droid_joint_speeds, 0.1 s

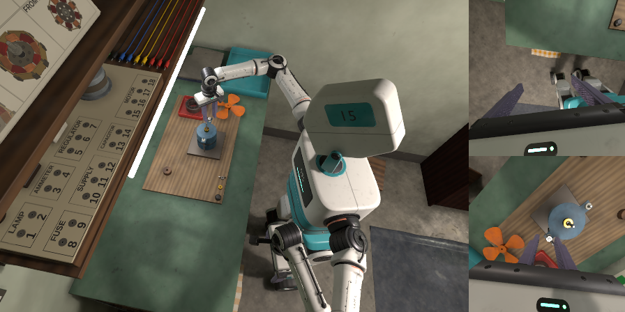R joints 114 72 -114 88 -83 90 79, 451 -473 995, 0 0 -100, 90 44 0, 40. L joints 114 67 -83 138 118 -101 75, 272 240 1080, 0 0 -100, 0 -100 0, 128. Torso joints 388. Base. Camera 485 462 2103, -10 -53 -84, -99 9 6

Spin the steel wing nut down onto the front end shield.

[0.02, 0.18, 0.02, -0.05, -0.07, 0.06, -0.21, 0.69, 0.01, -0.01, 0.00, 0.01, 0.01, 0.00, 0.02, 0.00, 0.000, 0.000, 0.000, 0.00]
